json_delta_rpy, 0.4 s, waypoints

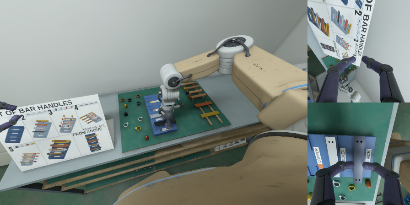R 357 -234 866, 0 -1 -100, -98 20 0, 18, tips 0 -18 130, 0 16 131. L 463 273 1130, 55 -51 -67, 77 0 64, 14, tips 0 16 146, 0 -15 147. Base. Head -26 49. Camera 89 -32 1413, 59 -29 -75, -44 -90 0

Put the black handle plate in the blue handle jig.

{"right": {"position": {"x": 0.4, "y": 6.7, "z": -14.3}, "rotation": {"roll": 0.3, "pitch": 0.0, "yaw": 0.0}, "grip": 0.02, "thumb": {"thumb_x": 0.0, "thumb_y": 6.3, "thumb_z": -3.3}, "index": {"index_x": 0.0, "index_y": -10.5, "index_z": -5.6}}, "left": {"position": {"x": -0.1, "y": -0.6, "z": 0.0}, "thumb": {"thumb_x": 0.0, "thumb_y": 0.1, "thumb_z": 0.0}, "index": {"index_x": 0.0, "index_y": 0.2, "index_z": 0.2}}, "base": {"forward": 0.1, "left": 0.1, "turn_left": 0.0}}
